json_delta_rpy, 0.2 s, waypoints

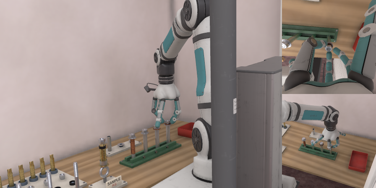R 426 -256 937, 0 -1 -100, -80 -60 0, 26, tips 0 -21 146, 113 -37 129, 13 17 147, -12 17 146, -113 -37 129. Camera -417 850 1337, 65 -73 -20, -76 -65 -5

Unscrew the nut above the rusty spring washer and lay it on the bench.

{"arm": {"position": {"x": -0.1, "y": -0.1, "z": 0.3}, "rotation": {"roll": 0.1, "pitch": -0.4, "yaw": -27.0}, "thumb": {"thumb_x": 0.0, "thumb_y": 0.2, "thumb_z": 0.0}, "index": {"index_x": 0.1, "index_y": 0.0, "index_z": 0.3}, "middle": {"middle_x": 0.0, "middle_y": -0.2, "middle_z": 0.0}, "ring": {"ring_x": 0.1, "ring_y": -0.4, "ring_z": 0.4}, "little": {"little_x": 0.0, "little_y": -0.1, "little_z": 0.3}}}
